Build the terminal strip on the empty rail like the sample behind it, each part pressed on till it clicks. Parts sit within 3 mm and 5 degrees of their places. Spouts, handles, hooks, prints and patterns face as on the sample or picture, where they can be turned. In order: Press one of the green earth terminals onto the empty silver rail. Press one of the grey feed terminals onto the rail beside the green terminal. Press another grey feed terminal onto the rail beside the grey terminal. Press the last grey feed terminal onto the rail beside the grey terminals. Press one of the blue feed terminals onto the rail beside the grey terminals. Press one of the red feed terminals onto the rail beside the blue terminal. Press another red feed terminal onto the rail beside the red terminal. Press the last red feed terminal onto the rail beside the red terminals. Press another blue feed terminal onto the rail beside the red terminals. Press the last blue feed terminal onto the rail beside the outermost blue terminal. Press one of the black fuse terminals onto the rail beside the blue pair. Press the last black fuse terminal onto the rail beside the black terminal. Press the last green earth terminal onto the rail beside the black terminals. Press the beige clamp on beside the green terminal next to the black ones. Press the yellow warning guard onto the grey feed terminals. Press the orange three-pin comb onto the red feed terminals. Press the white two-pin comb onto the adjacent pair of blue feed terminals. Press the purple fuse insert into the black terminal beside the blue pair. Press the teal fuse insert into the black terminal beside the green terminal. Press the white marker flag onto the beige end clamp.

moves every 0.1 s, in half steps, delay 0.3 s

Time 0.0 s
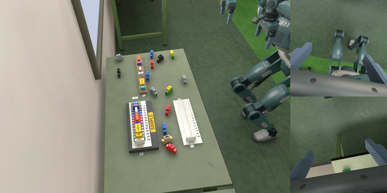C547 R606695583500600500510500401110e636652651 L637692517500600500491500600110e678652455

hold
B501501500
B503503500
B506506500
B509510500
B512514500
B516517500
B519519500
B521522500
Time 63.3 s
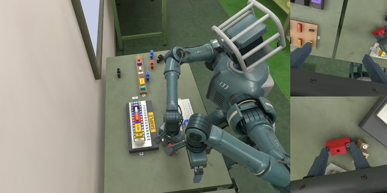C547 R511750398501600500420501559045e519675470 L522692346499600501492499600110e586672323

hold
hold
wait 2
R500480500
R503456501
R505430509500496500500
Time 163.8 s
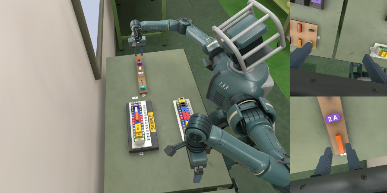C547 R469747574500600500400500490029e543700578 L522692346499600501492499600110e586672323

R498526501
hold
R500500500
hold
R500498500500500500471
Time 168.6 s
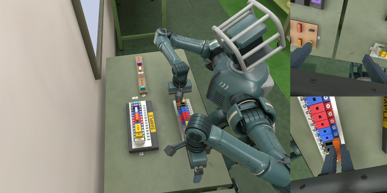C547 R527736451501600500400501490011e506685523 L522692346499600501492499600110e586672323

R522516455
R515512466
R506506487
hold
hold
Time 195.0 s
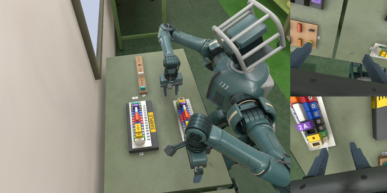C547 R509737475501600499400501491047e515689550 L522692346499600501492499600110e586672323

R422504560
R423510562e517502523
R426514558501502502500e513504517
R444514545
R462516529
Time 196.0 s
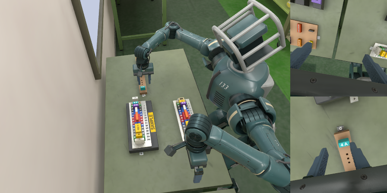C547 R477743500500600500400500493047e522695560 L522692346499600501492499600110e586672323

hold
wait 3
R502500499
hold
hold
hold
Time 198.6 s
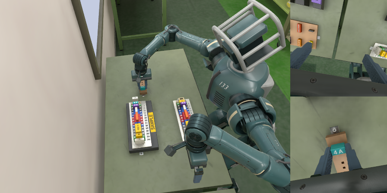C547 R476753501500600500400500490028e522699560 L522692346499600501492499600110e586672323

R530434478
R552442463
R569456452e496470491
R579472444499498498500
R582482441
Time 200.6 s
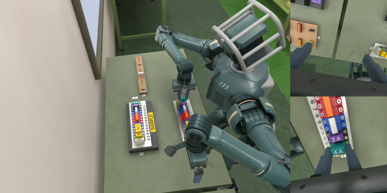C547 R530738462500600499401500489028e509684534 L522692346499600501492499600110e586672323

hold
R499506498
R499512496
R499514496
R499512498
R502514499
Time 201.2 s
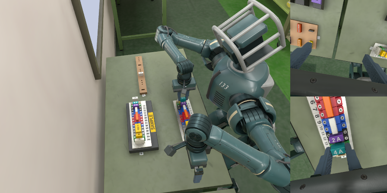C547 R530739462501600499401500489028e509685534 L522692346499600501492499600110e586672323

R500518500
R500520500
R500522500
R500528500
R500534500
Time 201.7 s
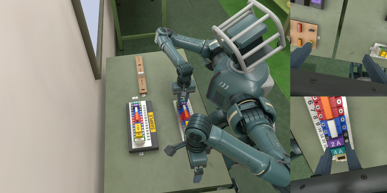C547 R530742462500600499401500489028e508687534 L522692346499600501492499600110e586672323

hold
hold
R500522500
R500512500
R500504500
R500498500
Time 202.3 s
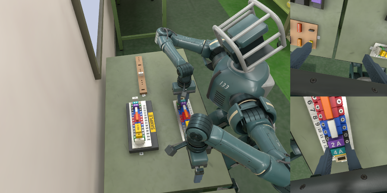C547 R530743462500600499401500489028e508687534 L523692346499600501492499600110e586672323

R500496500
hold
hold
R500498500500500500516
hold
R500500500
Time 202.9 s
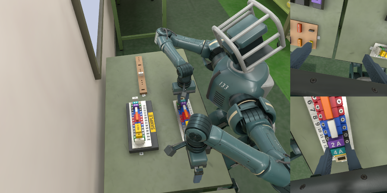C547 R530743462500600499401500489028e508687534 L522692346499600501492499600110e586672323

hold
hold
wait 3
R497480503500500500503
R491462510
R472458532
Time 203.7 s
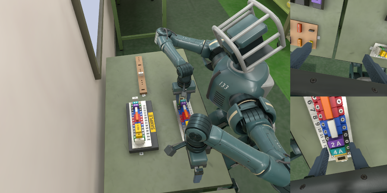C547 R530743462500600499401500489044e508687534 L522692346499600501492499600110e586672323

R454466558
R439480577
R431492584
R427500588502500499500e551520583
R428502587e551516571
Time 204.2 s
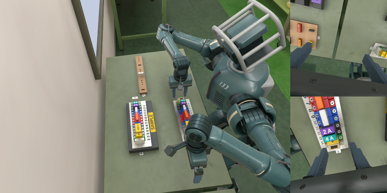C547 R523734470500600499401500489047e514686547 L522692346499600501492499600110e586672323

R428500587e548516559
R428500587e545516549
R428502587e542512542
R429502589503502501500
R429504589
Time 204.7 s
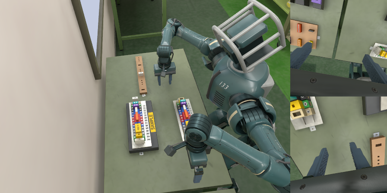C547 R502734495501600499401501489047e528691565 L522692346499600501492499600110e586672323

R430508587
R428514585
R433518581
R449518562
R466518541
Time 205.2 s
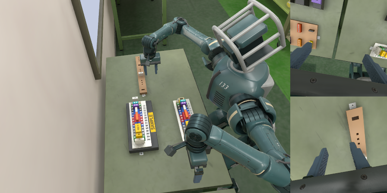C547 R485735517501600500400500490047e535694572 L522692346499600501492499600110e586672323

R473534530
R474550532
R483538522
hold
hold
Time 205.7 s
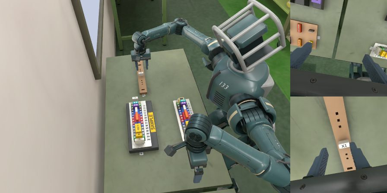C547 R474742530500600500400500490047e535698573 L522692346499600501492499600110e586672323

hold
R498508501
R499518503500502500500
R499534503
R499540503
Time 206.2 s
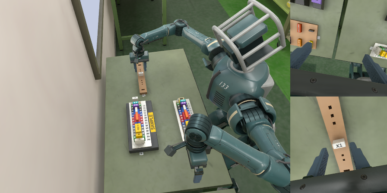C547 R473745532500600500400500490047e535698573 L522692346499600501492499600110e586672323

R498528501
R500510500
hold
hold
R500500500500500500470
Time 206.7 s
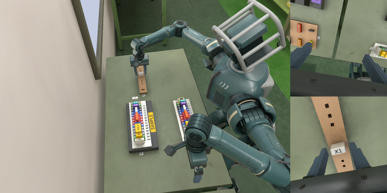C547 R472753533500600500400500491047e536700573 L522692346499600501492499600110e586672323

hold
hold
hold
hold
hold
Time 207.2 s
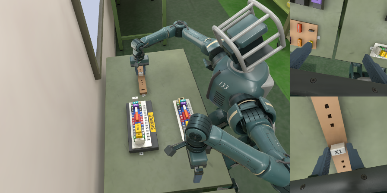C547 R472753533500600500400500491029e536700573 L522692346499600501492499600110e586672323

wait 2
R500480500
R503460497
R518444480
R536442460e499476498
R553452441
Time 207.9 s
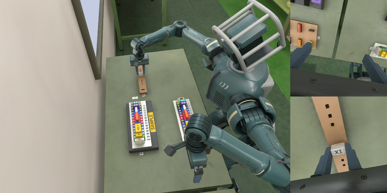C547 R472749532500600500400500491028e536699573 L522692346499600501492499600110e586672323

R563468431
R571480423499498498500
R573488421
R572494419
R572496419e478486483
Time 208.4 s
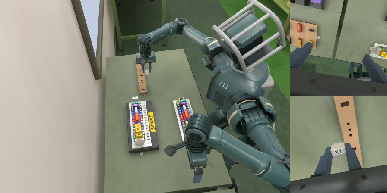C547 R488738515500600500400500490028e536695573 L522692346499600501492499600110e586672323

R573498421
R574500420
R572500419
R572500419497498499500
R572500419
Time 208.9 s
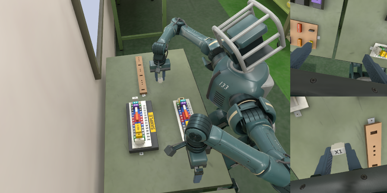C547 R508737494500600501400500490028e529692567 L522692346499600501492499600110e586672323

R570500424
R551500444e465480447
R532500466
R528502468
R533506462
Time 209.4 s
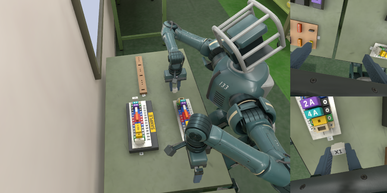C547 R524737476501600500401501489028e516688551 L522692346499600501492499600110e586672323

R523504472
hold
hold
hold
R502506499
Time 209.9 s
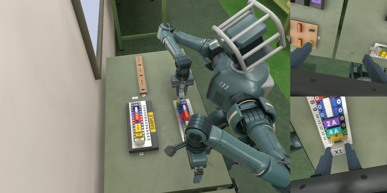C547 R529738470501600500401501489028e512686543 L522692346499600501492499600110e586672323

R501512497
R501514497
R500512500
R500514500
R500518500
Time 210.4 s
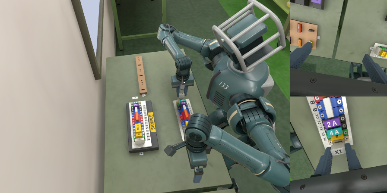C547 R529740470501600500401501490028e512687543 L522692346499600501492499600110e586672323

R500522500
R501522502
R501530502
R501538502
hold
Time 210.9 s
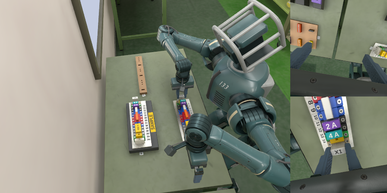C547 R529742470500600499401500489028e511689543 L523692346499600501492499600110e586672323

hold
R501524502
R501514502
R501506502
R501498502
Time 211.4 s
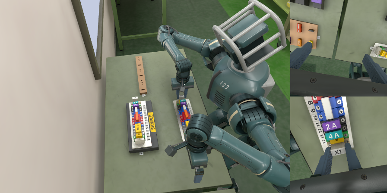C547 R529743470500600499401500489028e511689543 L523692346499600501492499600110e586672323

hold
hold
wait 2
R501498502502500499516
R501500502
hold
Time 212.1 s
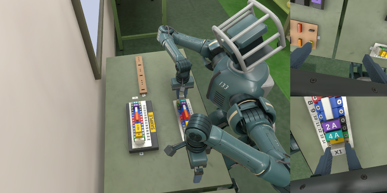C547 R529743470500600499401500489028e511689543 L522692346499600501492499600110e586672323

R500500500
hold
hold
hold
hold
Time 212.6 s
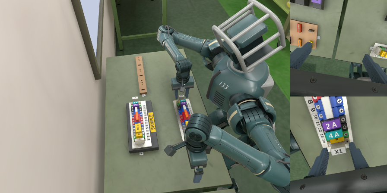C547 R530743470501600500401501489044e511689543 L522692346499600501492499600110e586672323

R499480498500500500536
R500458496
R503438486e503456486
R503426475
R504420455
R508422437
R511436421
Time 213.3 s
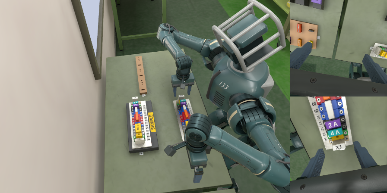C547 R530733468500600500401500489072e512681540 L522692346499600501492499600110e586672323

R508450415
R506468431
R507482450
R508486448
R507488440
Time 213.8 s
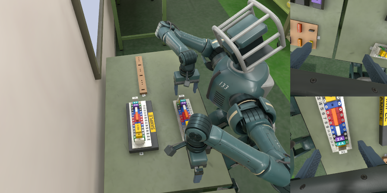C547 R532715450501600500401501489080e510670519 L522692346499600501492499600110e586672323

R504492455
hold
hold
hold
hold
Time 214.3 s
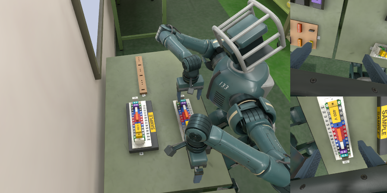C547 R533712437501600500401501489080e510668508 L522692346499600501492499600110e586672323

hold
R500500500
hold
hold
hold
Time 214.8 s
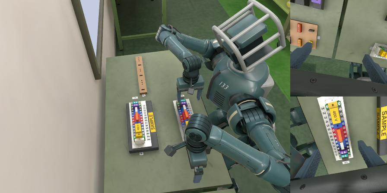C547 R533712438501600500401501489080e510668508 L522692346499600501492499600110e586672323

hold
hold
hold
hold
hold
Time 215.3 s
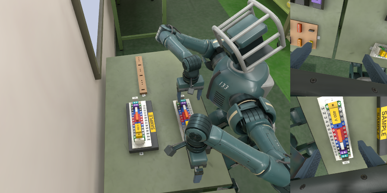C547 R533712438501600500401501489080e510668508 L522692346499600501492499600110e586672323

done
